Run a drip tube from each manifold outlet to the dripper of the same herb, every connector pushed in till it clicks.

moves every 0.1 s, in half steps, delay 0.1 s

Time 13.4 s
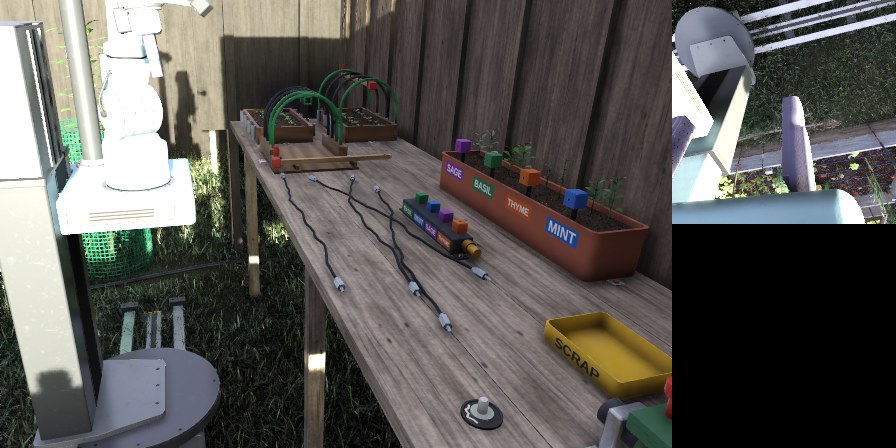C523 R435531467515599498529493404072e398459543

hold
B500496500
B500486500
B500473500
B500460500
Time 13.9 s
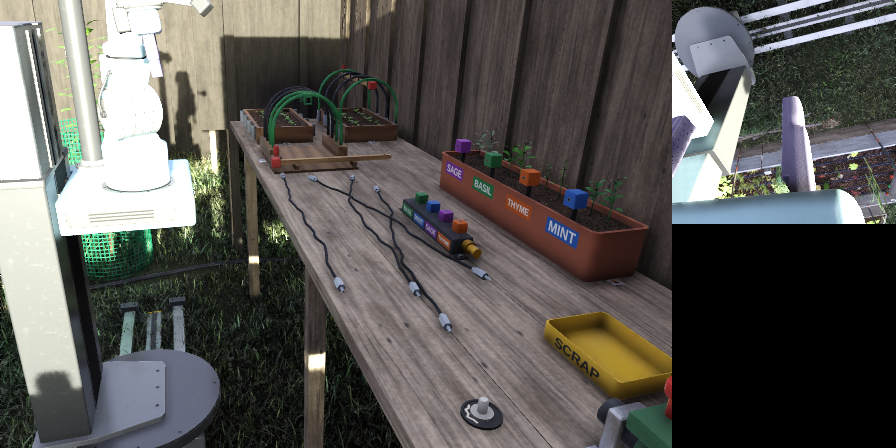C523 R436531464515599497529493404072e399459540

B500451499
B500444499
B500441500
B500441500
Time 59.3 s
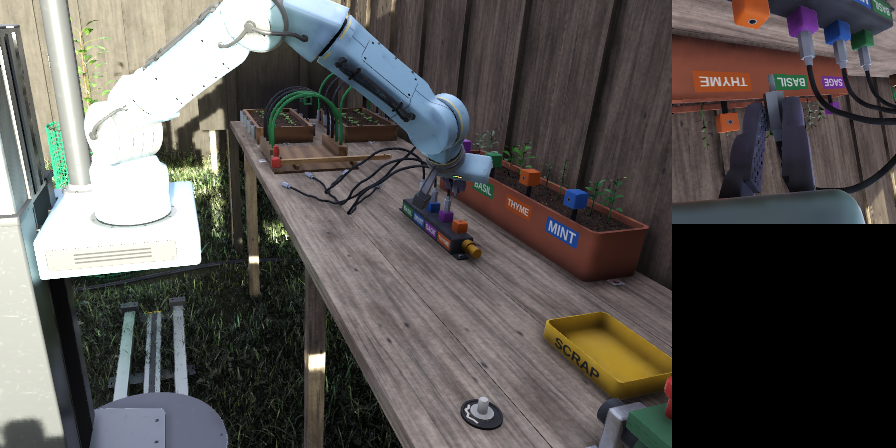C523 R567585497533571562412499547013e480505461

R508534506
R504522501500500500500
R502512500
hold
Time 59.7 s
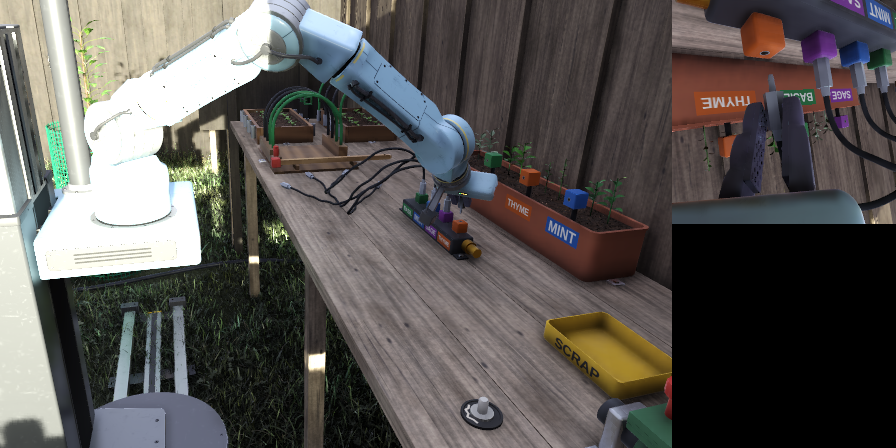C523 R570593498533571562412500547013e484511461

hold
hold
R500504500500500498500
R502510500501500498500
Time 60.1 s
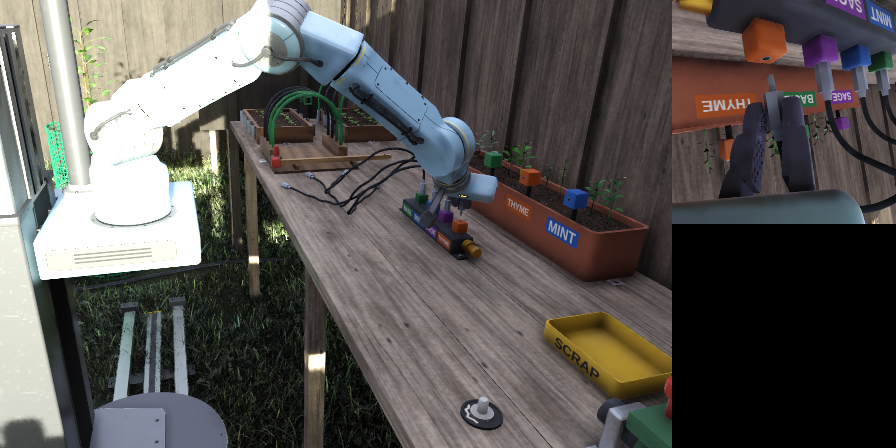C523 R570594499534571562412500547013e484512461

R501510498501500498500
R500510498
R498510500
R500514502
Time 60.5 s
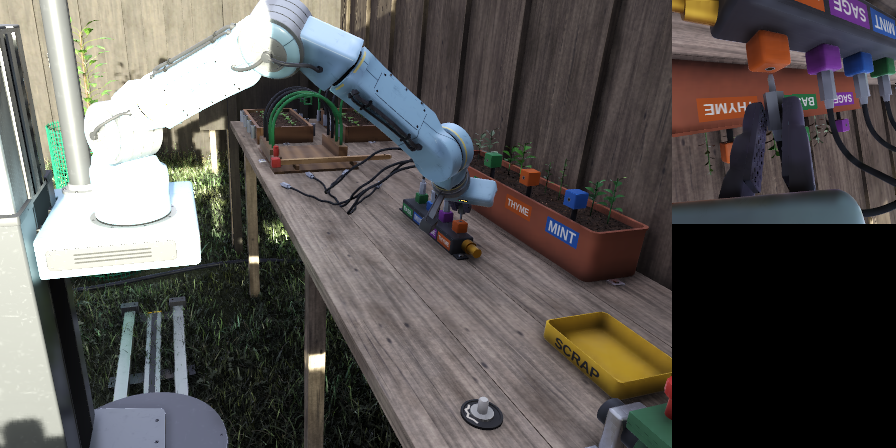C523 R570596498534570562412501547013e485513460

R500518500500500502500
R500520500499500502500
R500524500
R498528500497500505500
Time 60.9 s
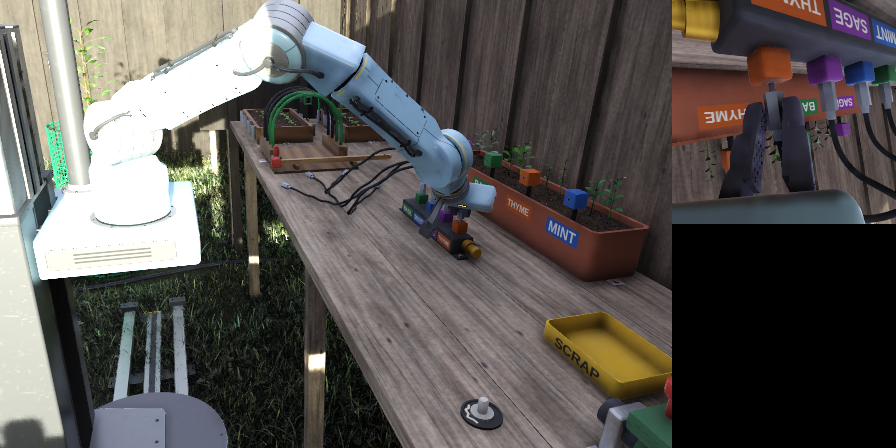C523 R570598498534570562412501547013e486515459

R498532500
R498536500498500507500
R498536500
R498528500
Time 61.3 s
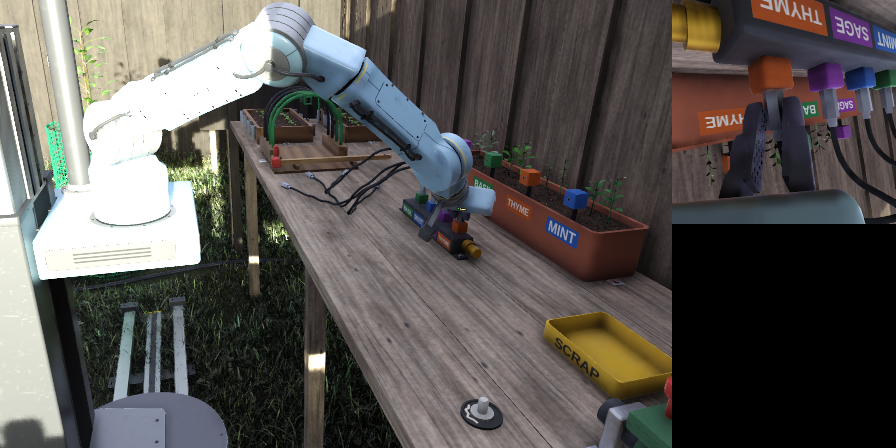C523 R570600498534570562412500548013e486517459

R498516500497500503500
R500504500498500500500
R500498500500498498500
R500494500
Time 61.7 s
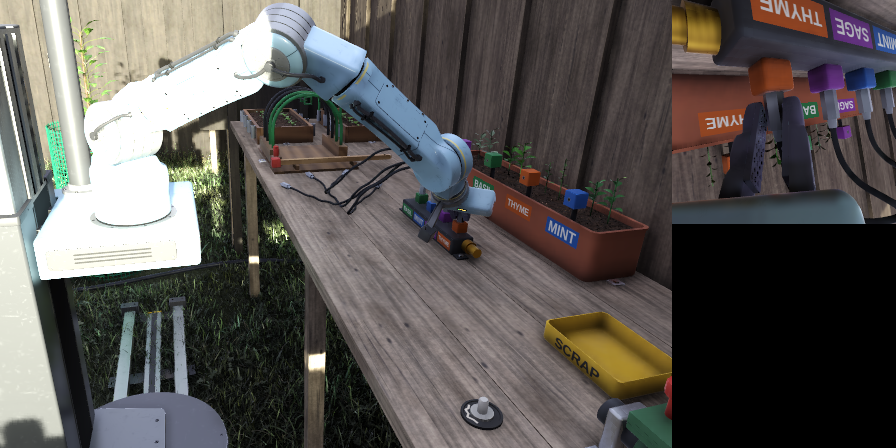C523 R570600498534570562412500547013e486516459

hold
R500492500500500498500
hold
hold
R500496500500500500516
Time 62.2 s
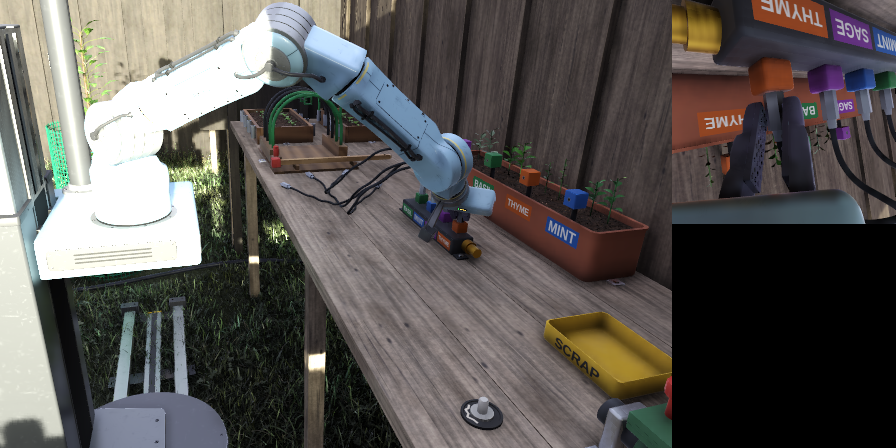C523 R570600498534571562412501547013e486516459

R500498500
R500502498
R498504499
hold
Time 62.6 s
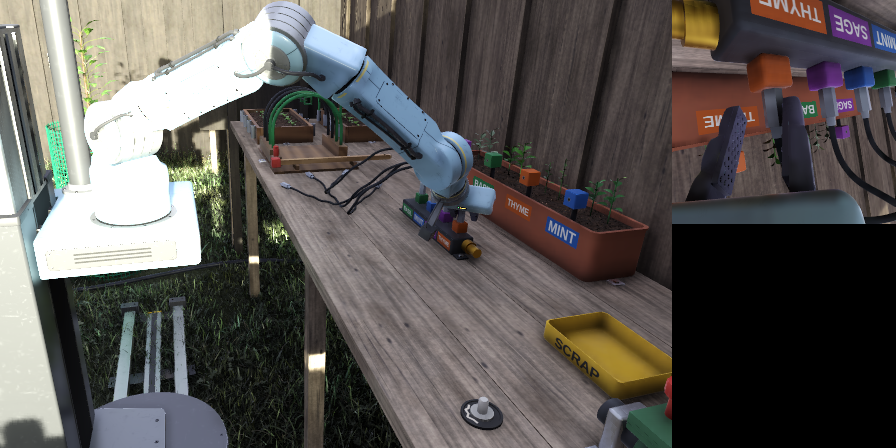C523 R570599499534571562412501547029e486516459

R498502500
hold
hold
R490482486
R481460472
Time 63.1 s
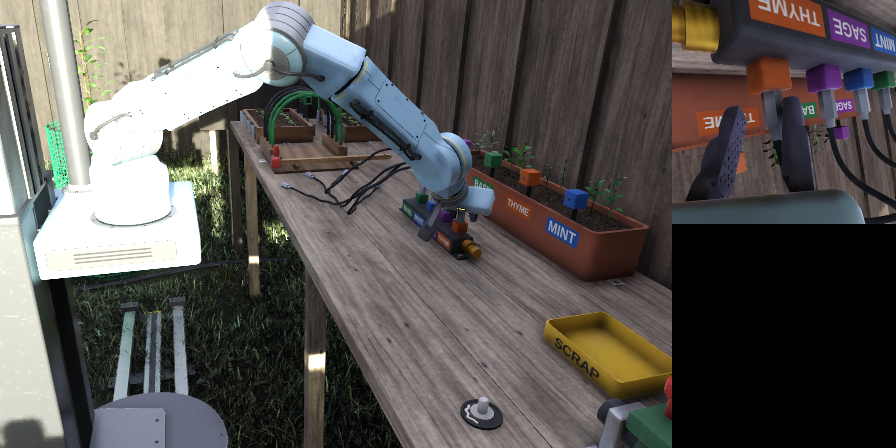C523 R569599498534571562412501547029e486516459

R473428482500502500500e464440504
R468404505501504504500
R470394536505512511500
R472400554509520520500
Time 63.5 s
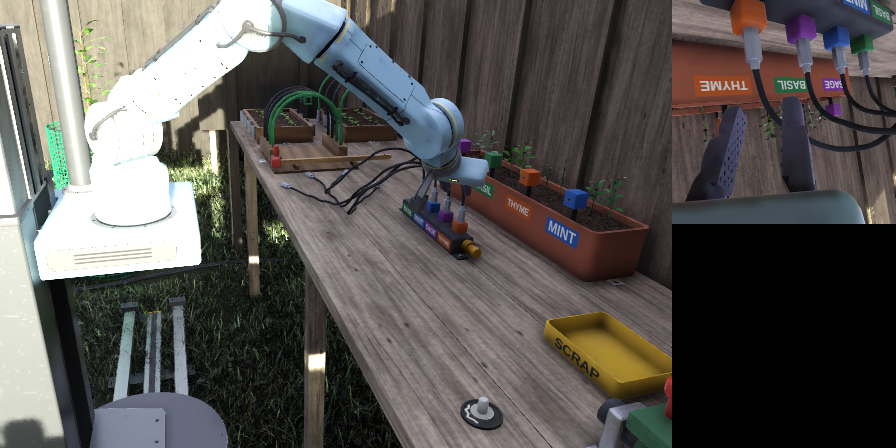C523 R563579498535571562414497551029e476499462

R471414575513530530500
R467428584515538536500
R466448590517544543500
R467464592519548547500
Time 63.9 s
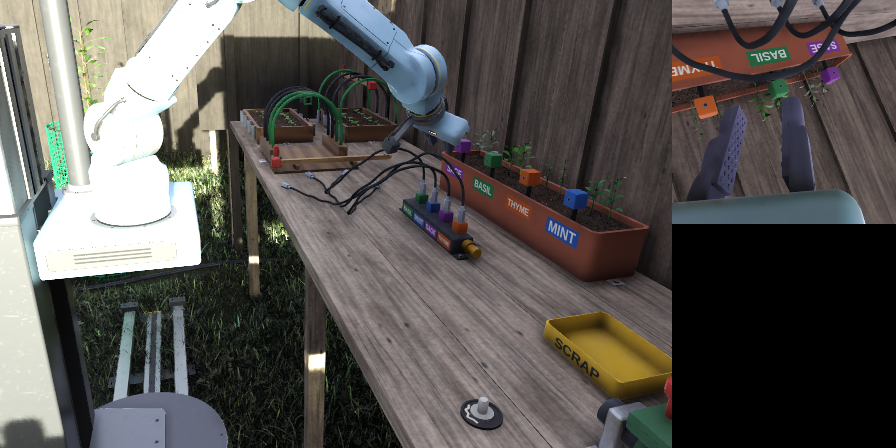C523 R556563515532573561435470570029e469485479

R465476595520552549500
R465484593519554547500
R464492597519554547500
R464498597519554547500
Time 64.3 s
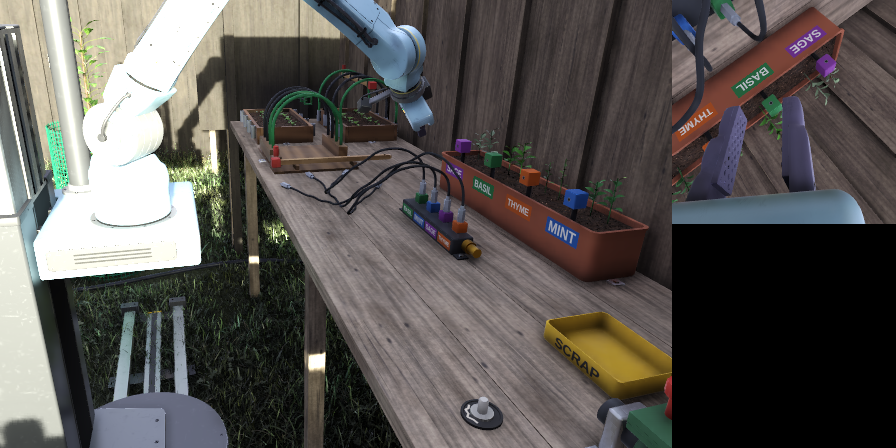C523 R549559536531574559483443580029e464478495

R464500597518554549500
R463500595517554547500
R463502595517556547500
R463502595517556547500
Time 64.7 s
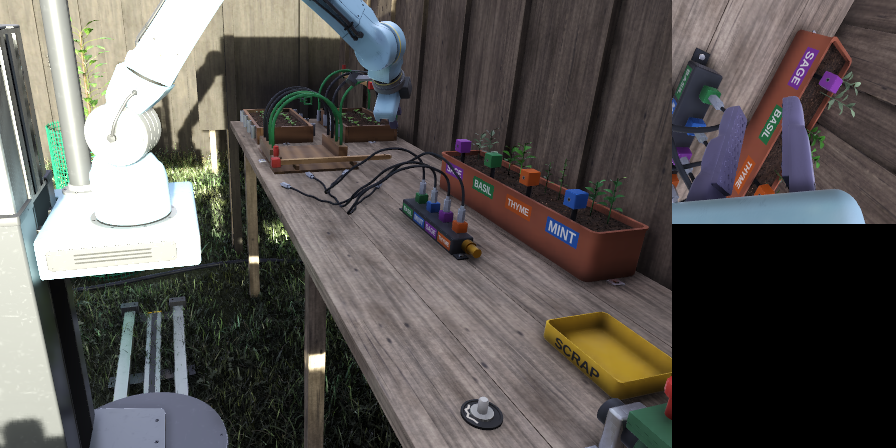C523 R542559555528576558530436570029e461475506

R466500597517556545500
R464500597517556545500
R463502595515556546500
R465508595515558546500
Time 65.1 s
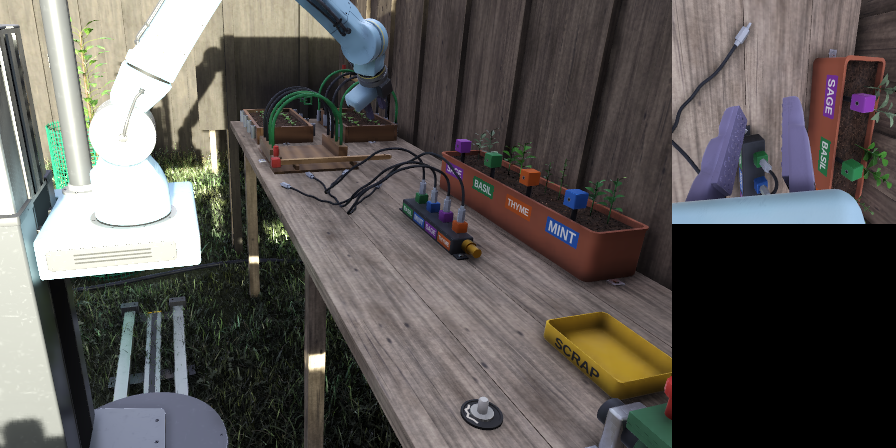C523 R534560579525579556579450535029e456475525

R465518595515558546500
R464528591515558546500
R468544588514554542500
R469562586511550538500
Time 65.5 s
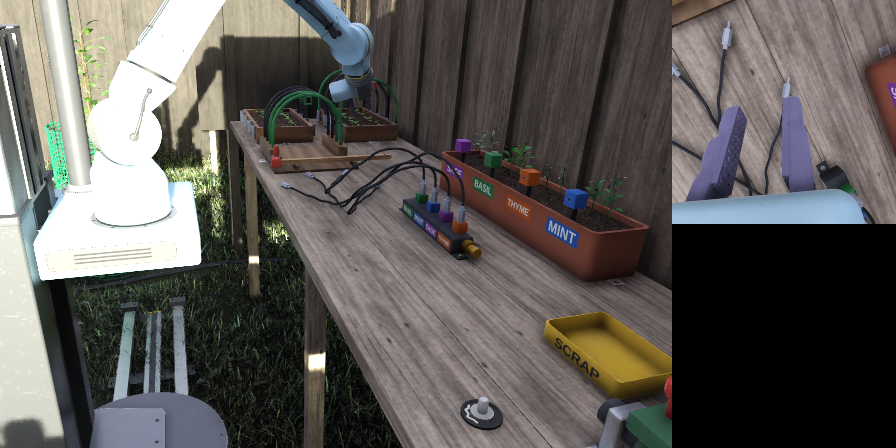C523 R527564597523580555597475496029e454477536

R474582572509542531500
R478596561508534525500
R483608547506522517500
R487612538504512509500
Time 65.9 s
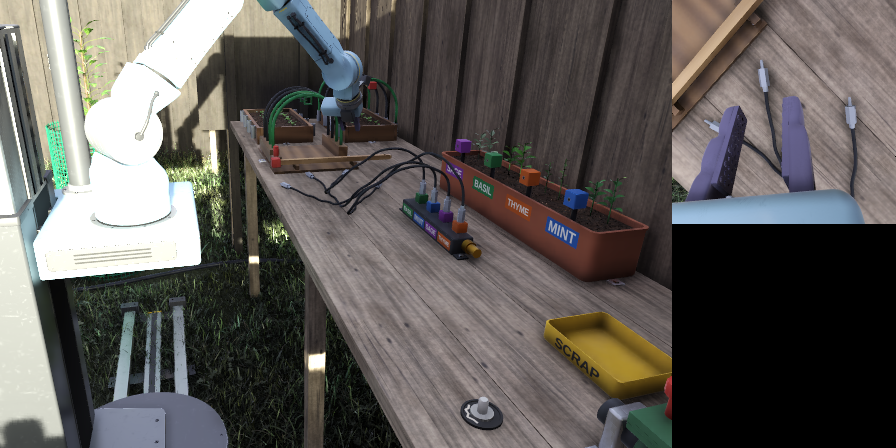C523 R521586614521582554594498466029e459489553

R491598525
R494576518
R495554514500500500500
R496534509
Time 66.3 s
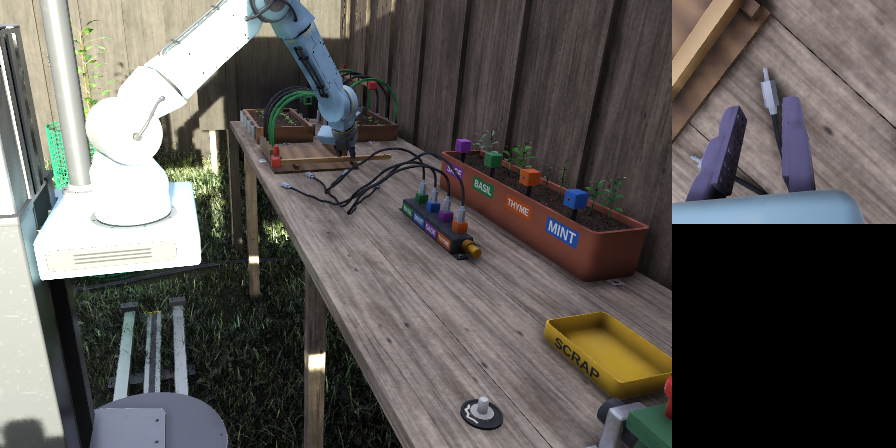C523 R520604618521582554593500463029e468500556

R497516505
R500504500
hold
hold
R497514505502500500494e509510502
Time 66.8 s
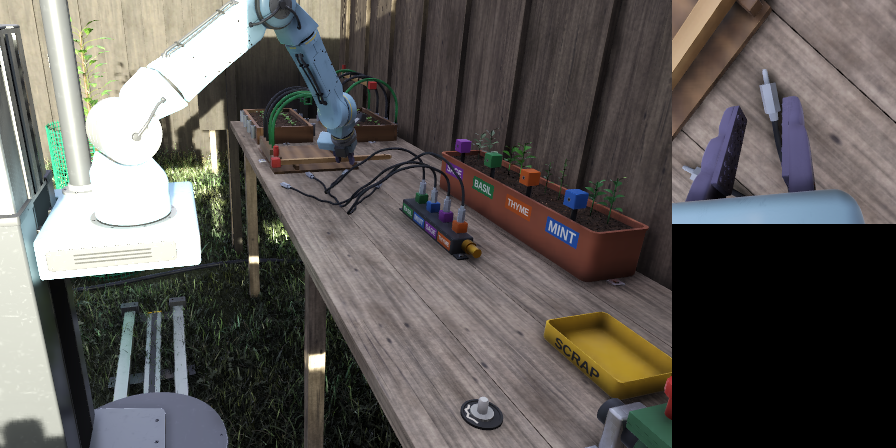C523 R519606619521582554593500463029e469501556

R496526511504500499500e516520500
R498534511504500499500e517524504
R499530506503500497500
R497526505
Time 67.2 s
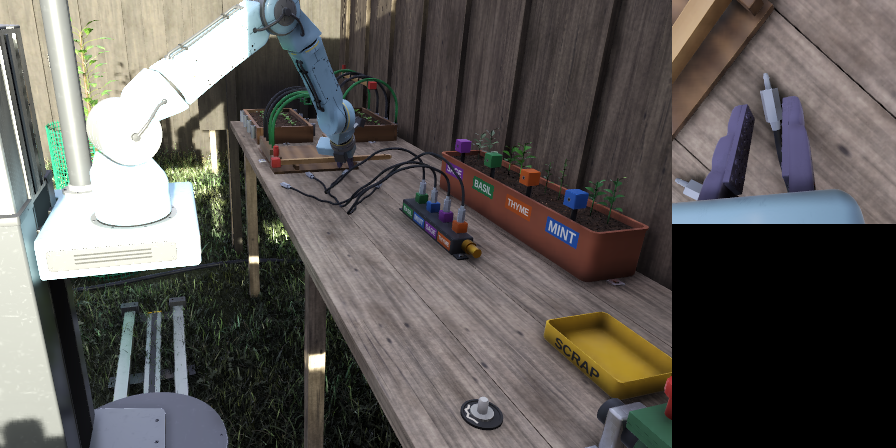C523 R519612620522580555593500463023e472506558

R499518502
hold
R500502500
hold
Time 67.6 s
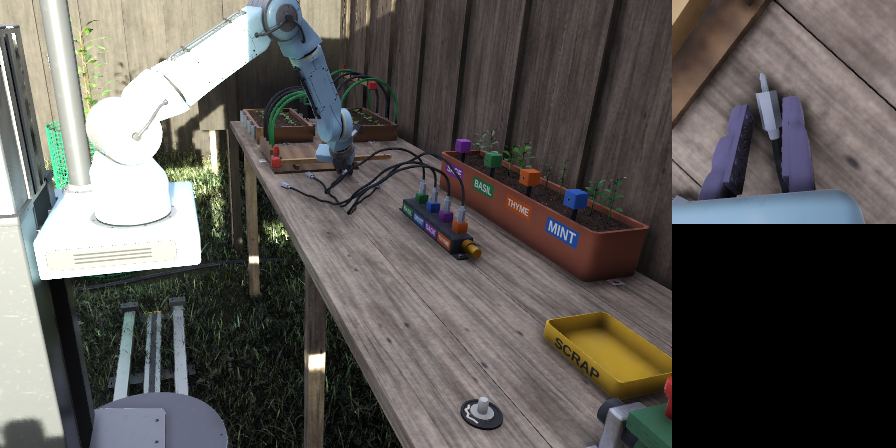C523 R519615621523580556593499463023e472507559

R500500500500500500477
hold
hold
hold
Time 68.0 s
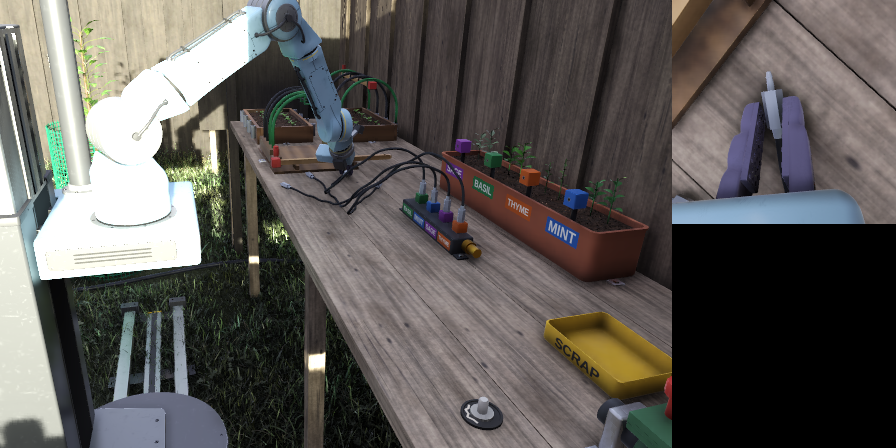C523 R519615621523580556593499463014e472507559

hold
hold
hold
hold
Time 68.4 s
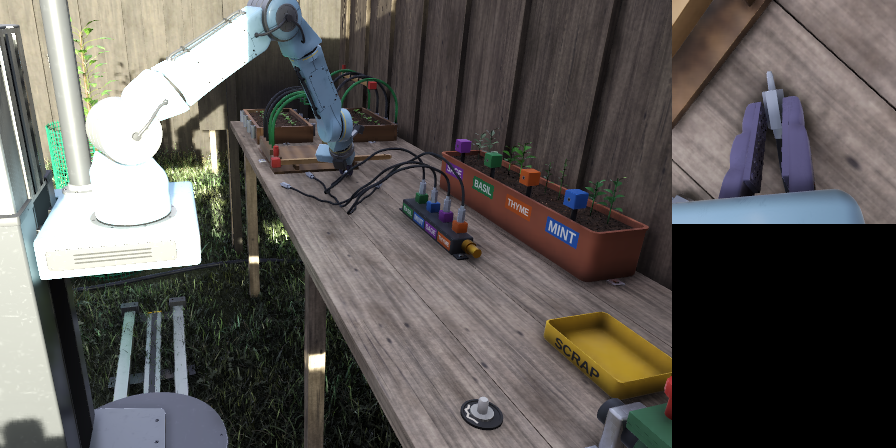C523 R519615621523580556593499463013e472507559

R503476495
R506450492
R509422486500502502500e471450480
R508408484499504502500e441440502
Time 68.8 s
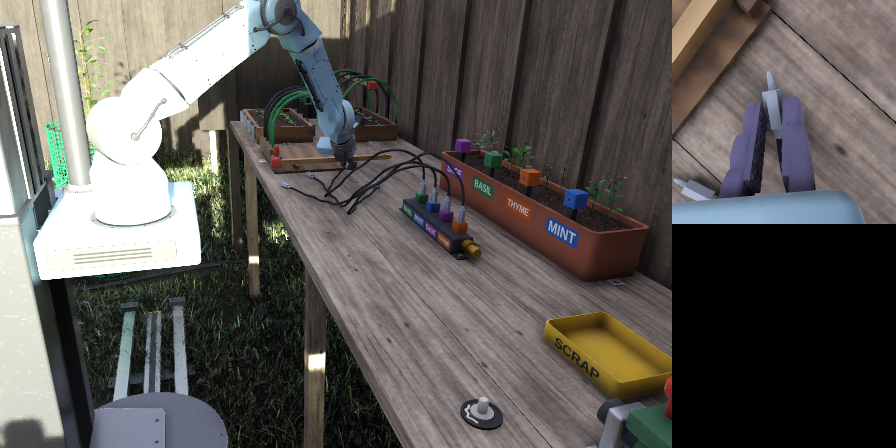C523 R520605619523580556593500463013e469501555

R512392481497510503500e429436505
R520386471497518503500e426440501
R531388458495524505500e430448500
R539396448493530506500
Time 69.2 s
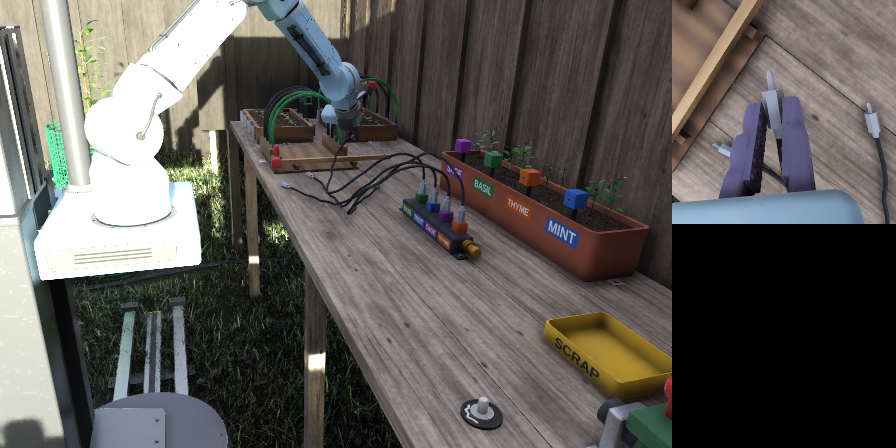C523 R523584614526581552589501454013e458490556

R552414432495534505500
R561430420495536503500
R569448410497536503500
R572468405498536500500
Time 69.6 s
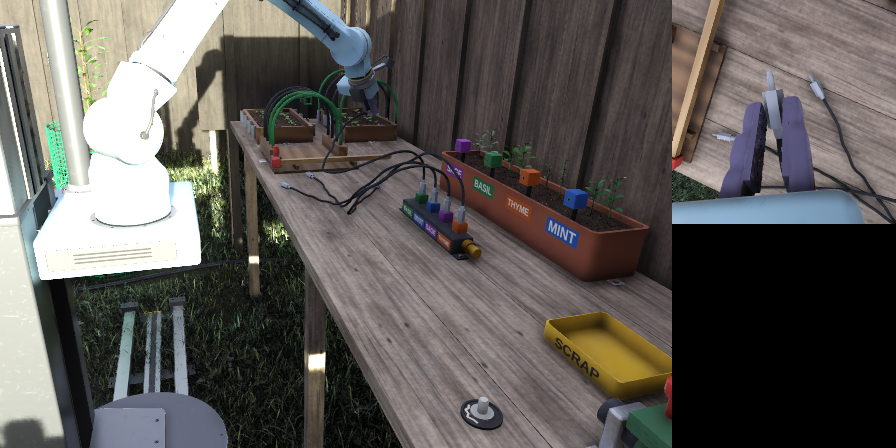C523 R535565598535584542575502434013e448483554

R576484397498536500500
R576494397498536500500
R577502399500536498500
R577506399501534496500
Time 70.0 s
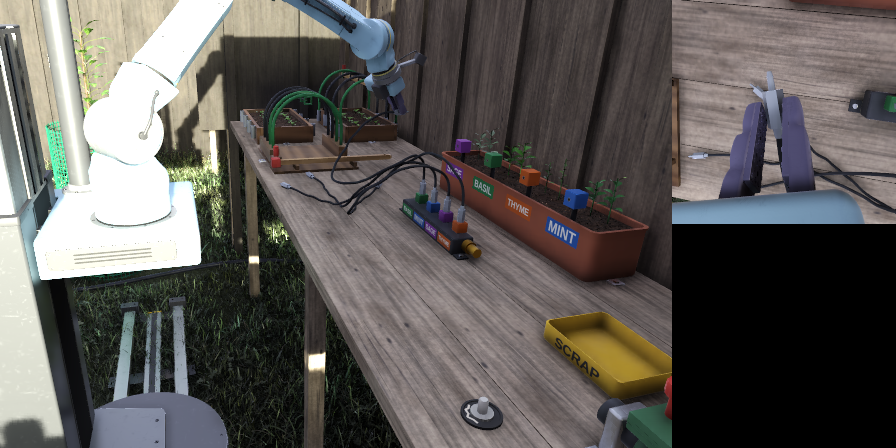C523 R551562576544585530554501416013e453484552

R578510397503532495500
R576520397503528495500
R571538403501522498500
R562560417501512498500
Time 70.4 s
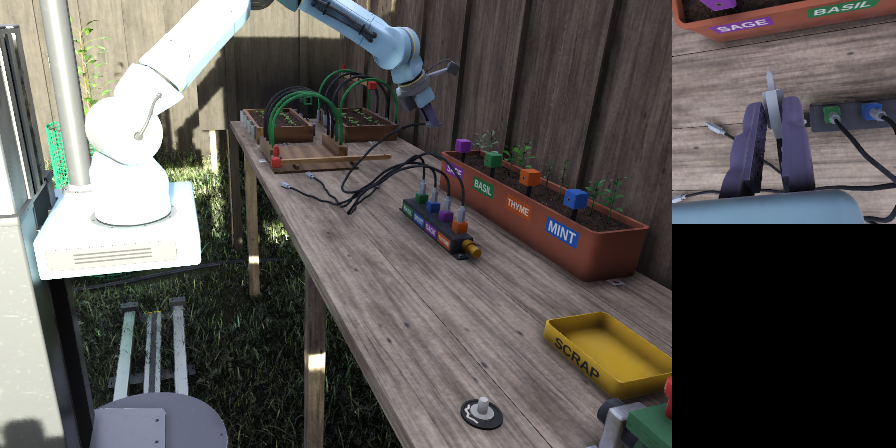C523 R567565553553583520533502406013e463489548

R556570441500506498500
R555572464
R553558489
R549534501
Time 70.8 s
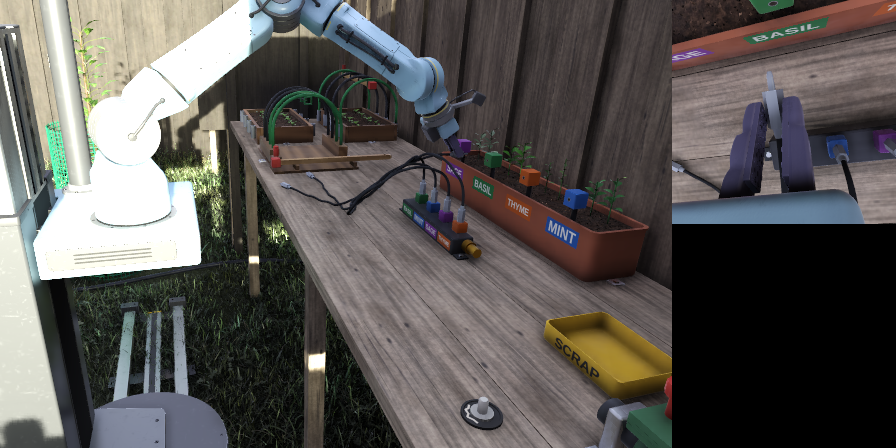C523 R580581542554583517529501404013e477500543

R539512507
R527502508
R514500505
hold
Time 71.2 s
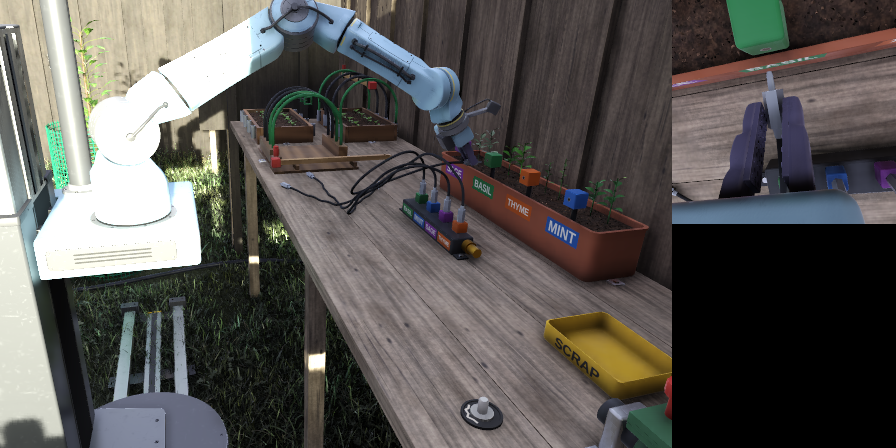C523 R587584543554582518529501404013e484510543

hold
R500500500
hold
hold
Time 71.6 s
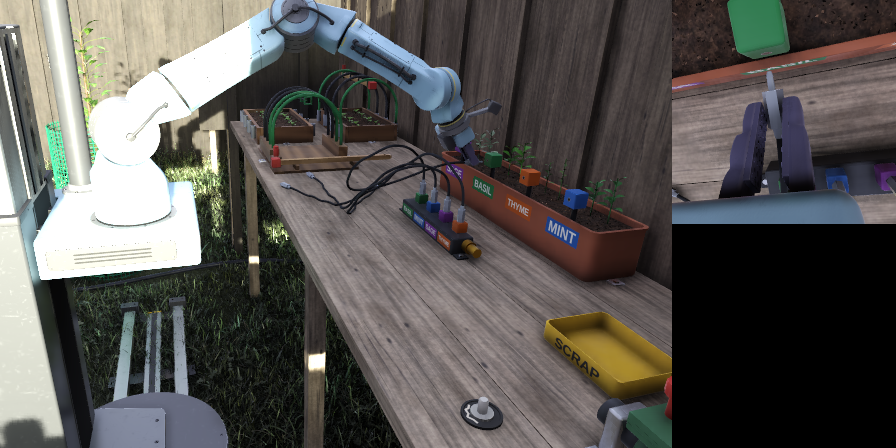C523 R588584543554582518529501404013e484510543

hold
hold
hold
hold
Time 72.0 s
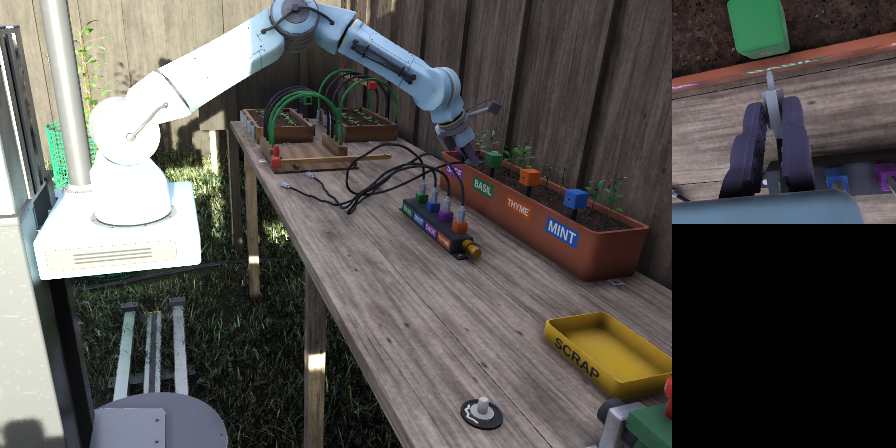C523 R588584543554582518529501404013e484510543

hold
hold
hold
hold
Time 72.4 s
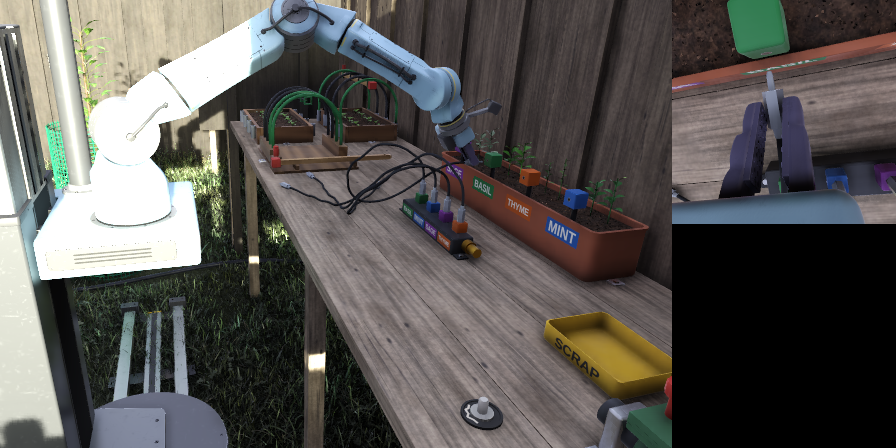C523 R588584543554582518529501404013e484510543

R506496501500498500500
R511494502500496500500
R510496500
R509498502
R509500502
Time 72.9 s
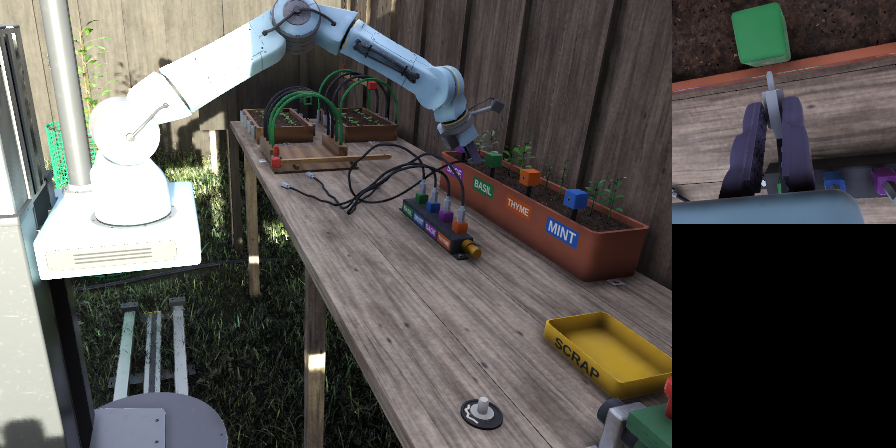C523 R589583543554582519531501405013e485511542

R511500504
R509498502
R507498502501500498500
R504498501501500498500
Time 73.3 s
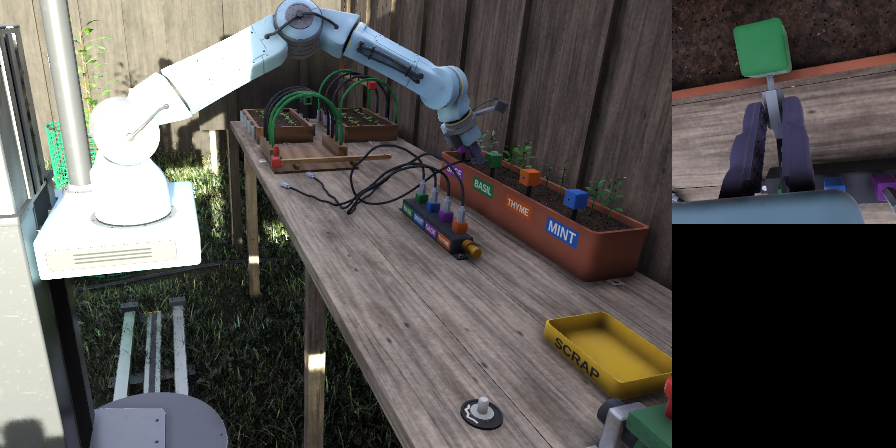C523 R591583544554582519531501405013e487513542

hold
R502498501
hold
R504498501
R509498502
R514498505
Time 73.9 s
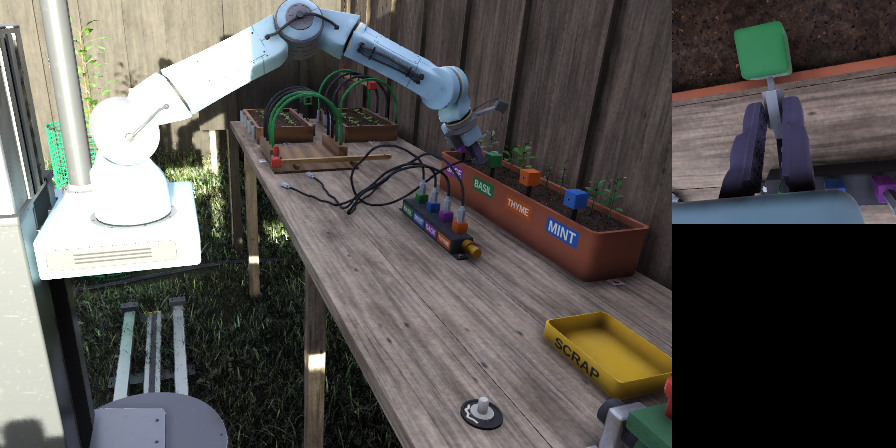C523 R592583544554582519531502405013e487514542

R516498506501502496500
R518496506
R520496507
R520496507502502493500
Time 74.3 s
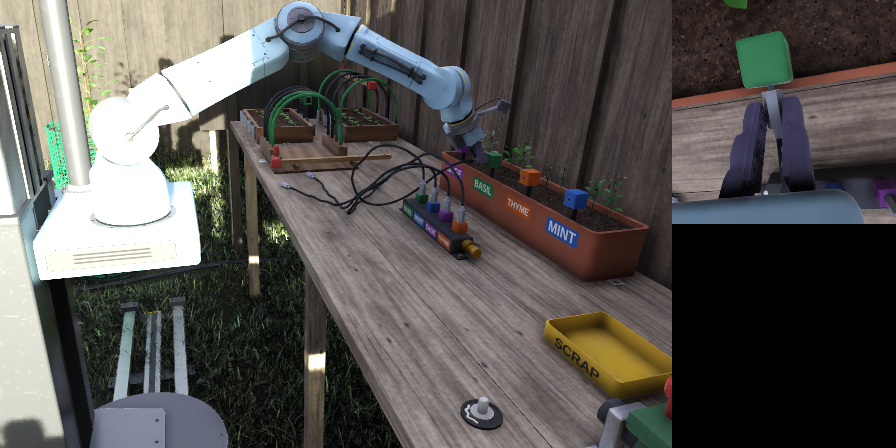C523 R593583544554582519531501405013e488516542

R518496506
R516496506
R511496504501500498500
R504498501500498500500
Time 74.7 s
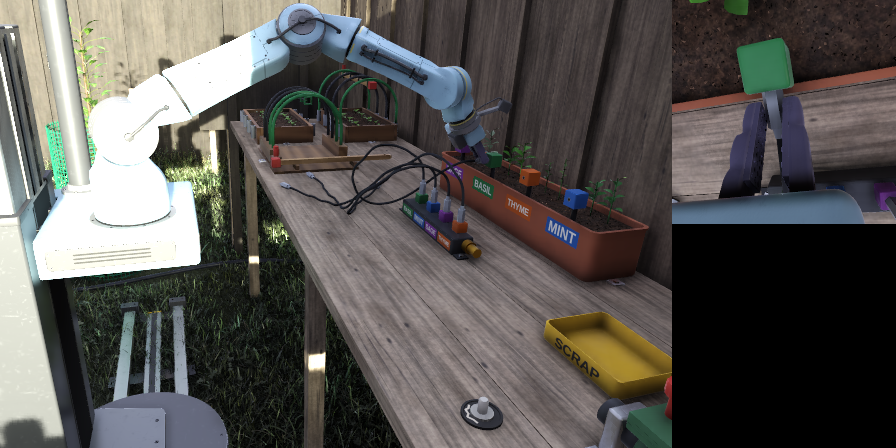C523 R594583544554582519530502405013e488516542

R500498500
R498498499500500500500
hold
hold
R500500500500500500515
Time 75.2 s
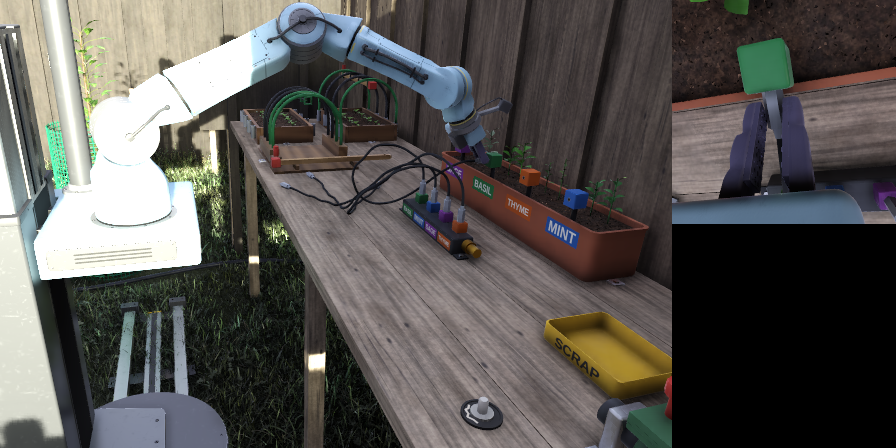C523 R594583544554582519531502405013e488515542

hold
R501500498
hold
hold
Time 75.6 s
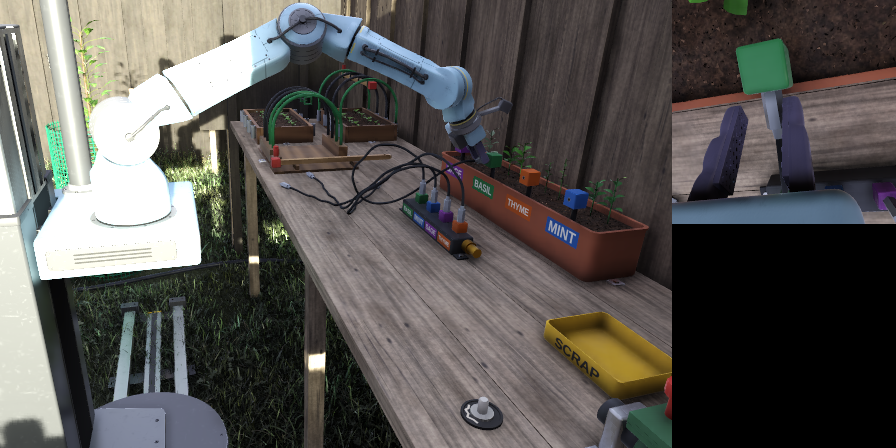C523 R594583544554582519531501405028e488515542

hold
R486480495
R469456491
R444430497498496500500
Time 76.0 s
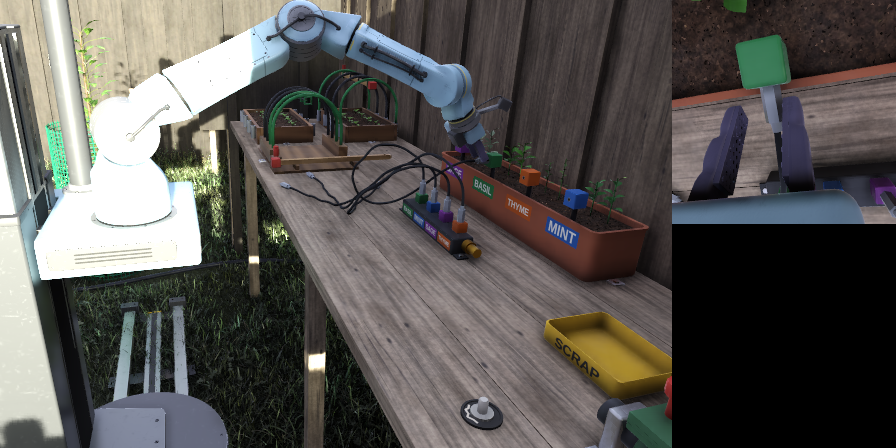C523 R591578543554582519531502405028e485510542

R427424511497492503500
R414430527493484506500
R404444537490474509500
R401464542486464512500
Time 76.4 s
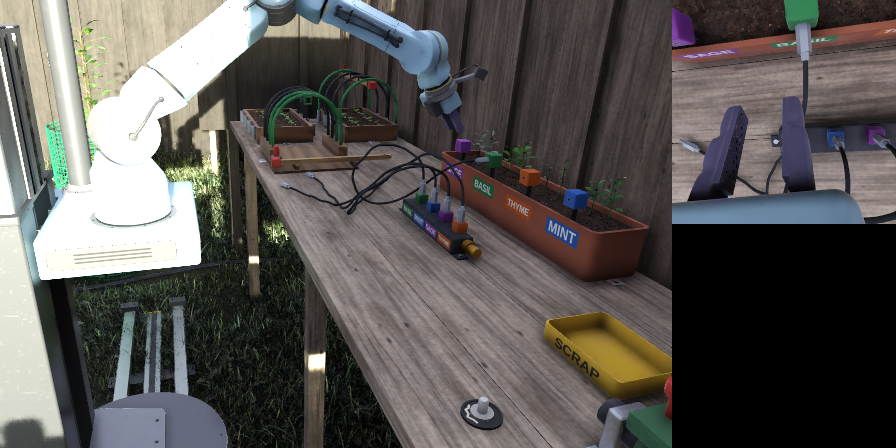C523 R573563548549585521542498409028e470493544

R399480543485456514500
R403490544485448514500
R405496543487444513500
R405500541489444515500
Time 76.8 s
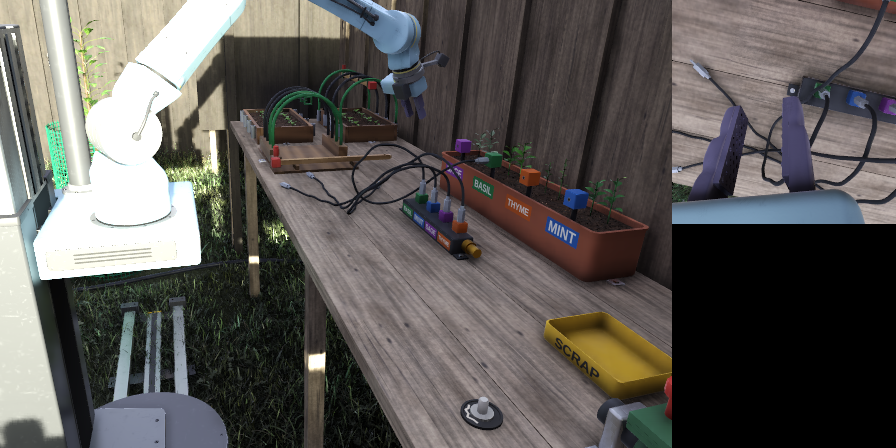C523 R552560558532591527572495431028e459483542

R405500541493444514500
R407500541496442511500
R407500541498442511500
R405500541500442510500
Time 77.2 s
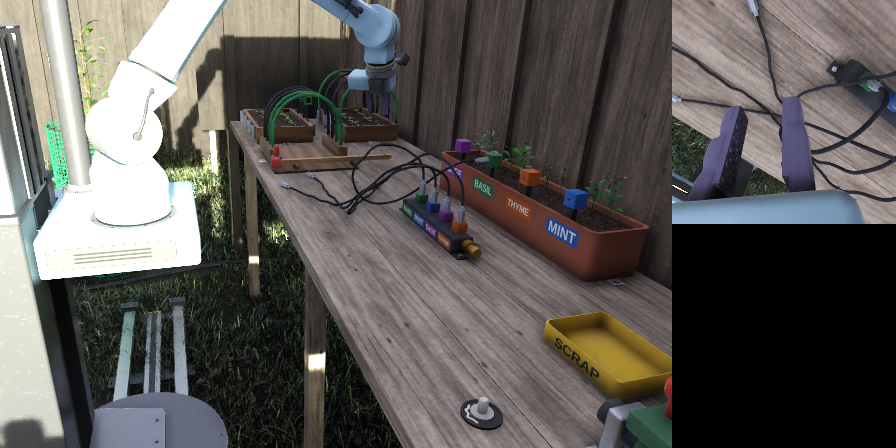C523 R532560567511594533594501467028e452477538

R405502541504442509500
R407506541508444508500
R407512541510444508500
R409522540514442507500
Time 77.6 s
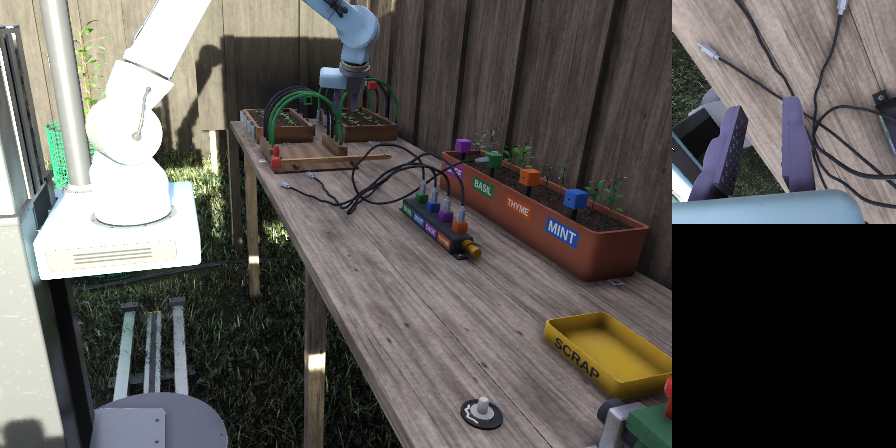C523 R514561575493592538600506504028e449474536

R415530539516444506500
R418546536520446506500
R425560532522450505500
R437576527520456506500
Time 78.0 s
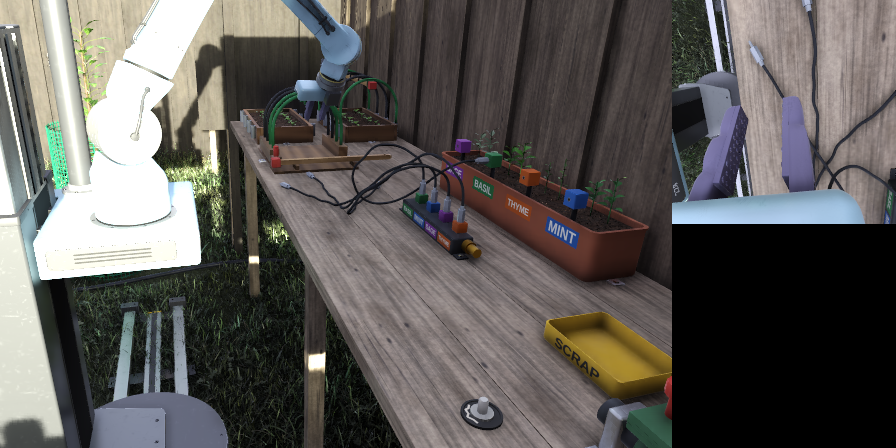C523 R495569584473586543589506544028e449474535

R444590526519464504500
R454604521515474503500
R464606515511484502500
R474594512504492501500
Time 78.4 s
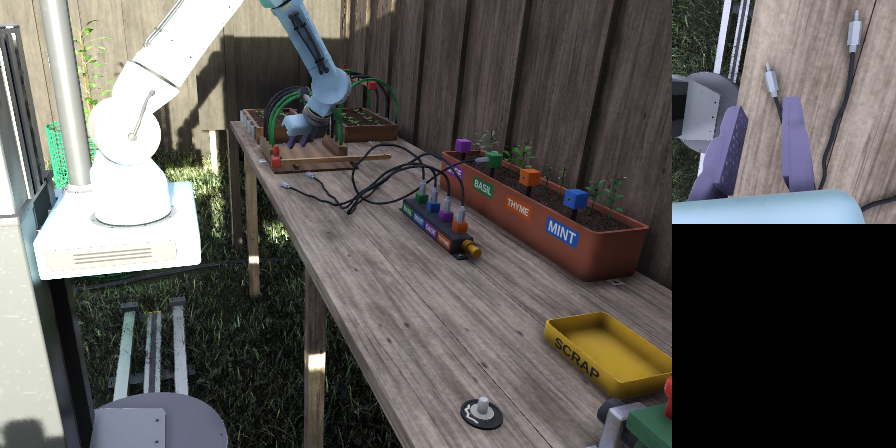C523 R484590589460580545576501565028e460482539

R483574508
R487552505
R493534504500500500500
R496516501
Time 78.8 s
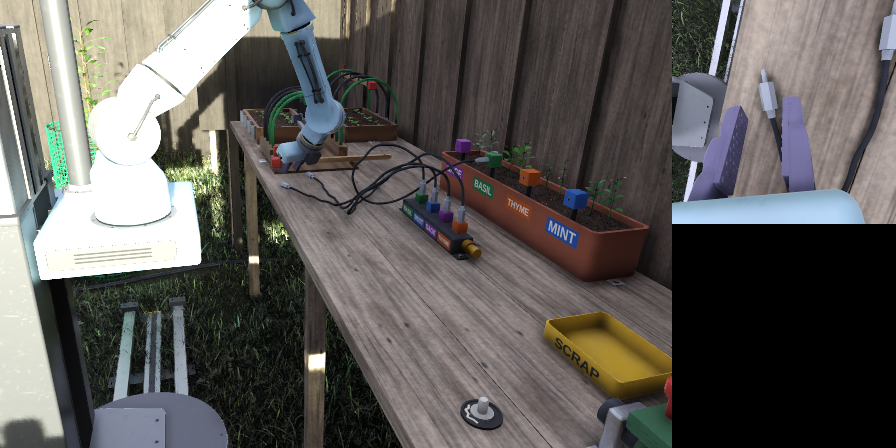C523 R480605590459579545575500566028e468491544

hold
hold
hold
hold
R492512502500500500495
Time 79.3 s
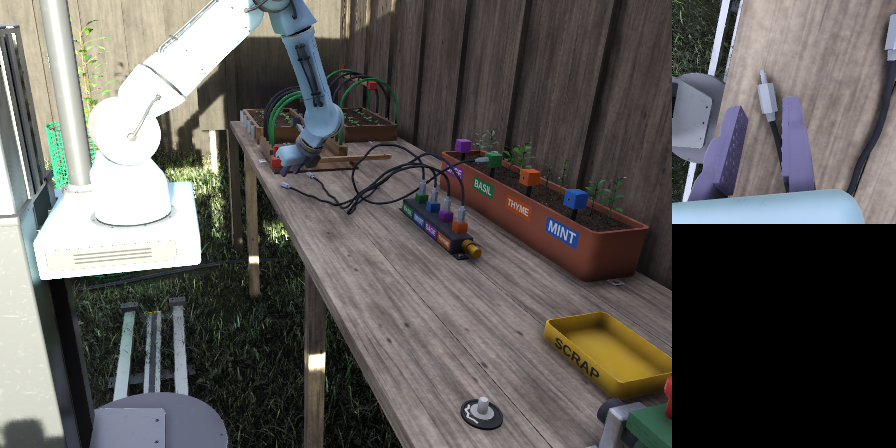C523 R480606590459579545575500567028e469493544

R484526502
R484534500
R489534498
R496526501
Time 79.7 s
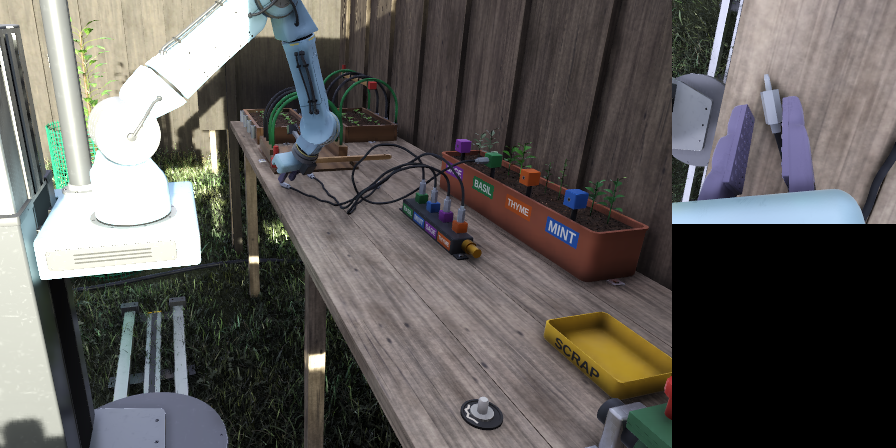C523 R477612590459579545575500567023e472496546

R498518500
R500508500
hold
hold
